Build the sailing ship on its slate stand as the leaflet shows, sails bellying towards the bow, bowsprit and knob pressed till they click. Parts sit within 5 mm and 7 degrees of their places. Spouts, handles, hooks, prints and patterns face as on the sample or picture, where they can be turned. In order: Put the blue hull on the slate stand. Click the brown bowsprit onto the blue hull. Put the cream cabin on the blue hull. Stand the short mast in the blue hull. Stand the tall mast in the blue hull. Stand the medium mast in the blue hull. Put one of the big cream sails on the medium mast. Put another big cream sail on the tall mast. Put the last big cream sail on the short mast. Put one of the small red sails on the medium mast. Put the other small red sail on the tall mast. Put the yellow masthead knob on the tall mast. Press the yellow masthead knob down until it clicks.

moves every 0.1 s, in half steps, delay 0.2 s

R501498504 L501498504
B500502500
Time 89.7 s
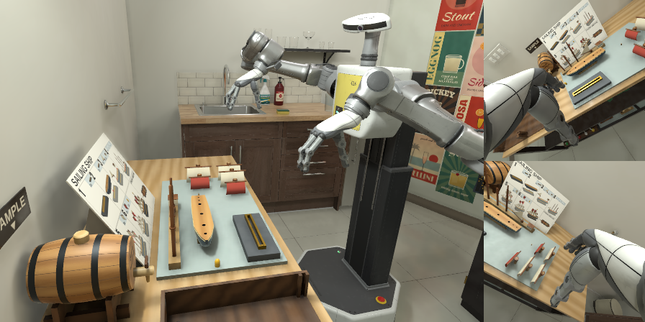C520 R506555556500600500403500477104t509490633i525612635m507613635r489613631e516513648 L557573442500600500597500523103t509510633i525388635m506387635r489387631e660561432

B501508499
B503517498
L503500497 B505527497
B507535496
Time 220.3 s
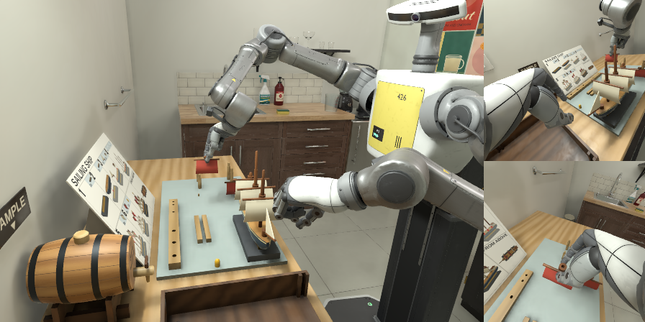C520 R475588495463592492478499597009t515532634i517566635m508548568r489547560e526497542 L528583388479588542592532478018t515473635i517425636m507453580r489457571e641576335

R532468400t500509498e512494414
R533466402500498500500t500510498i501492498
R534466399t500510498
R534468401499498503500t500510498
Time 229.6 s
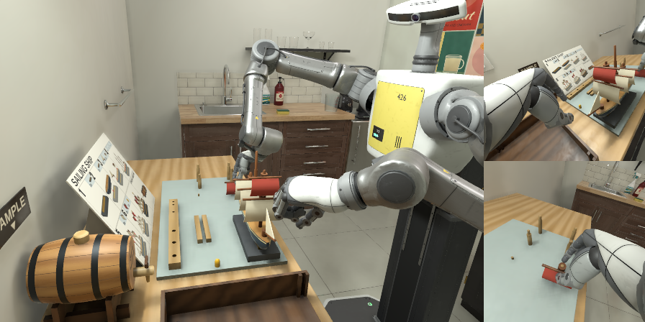C520 R499619522463593492479500598014t515530634i517573635m507547580r489543571e524508553 L528583388479588542592532478018t515473635i517425636m507453580r489457571e641576335

Rt501504500i500496500
Rt500499500i500496500
Rt500498500i500495500
Rt500504499i500497499
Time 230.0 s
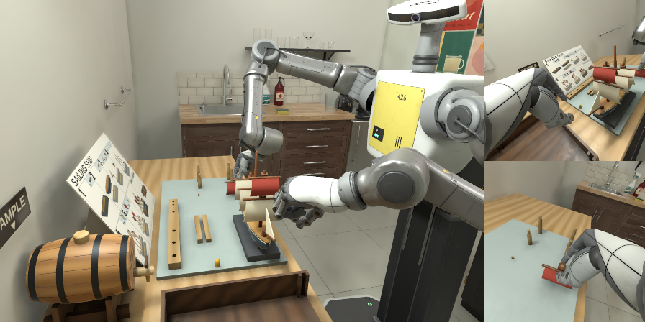C520 R499619522463593492479500598010t515532634i517569636m507547580r489543571e524508553 L528583388479588542592532478018t515473635i517425636m507453580r489457571e641576335

Rt501510498i500494498m500500497r500500497
Rt501511498i501493498
Rt501509498i501492498m500500496r500500497
R501496502t500509498m500500497r500500497
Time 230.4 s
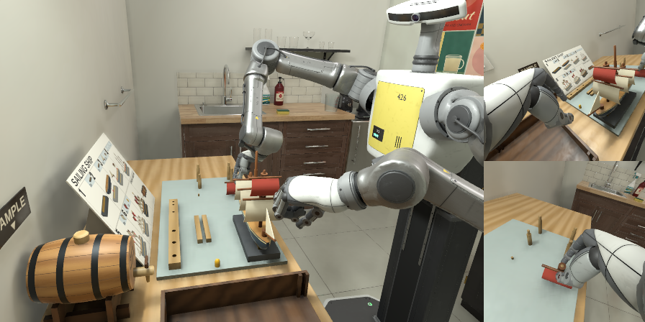C520 R499619522463593492479500598009t515532634i517567635m507547579r489543570e524508553 L528583388479588542592532478018t515473635i517425636m507453580r489457571e641576335

R501486502t500508498m500500497r500500497
R501474502t500508498m500500497r500500497
R501464502t500508498m500500497r500500497
R501454502t500509498m500500497r500501497
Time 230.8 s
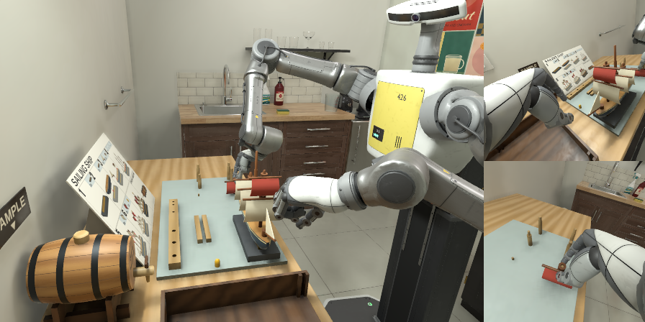C520 R499618522463593492479500598008t516532634i517567635m507547575r489544566e524508553 L528583388479588542592532478018t515473635i517425636m507453580r489457571e641576335

R503434497t500509498m500500497r500501497e518450508
R505416485t500509498m500500497
R509408467t500508498m500500497r500501498
R513412450t500508498m500501497
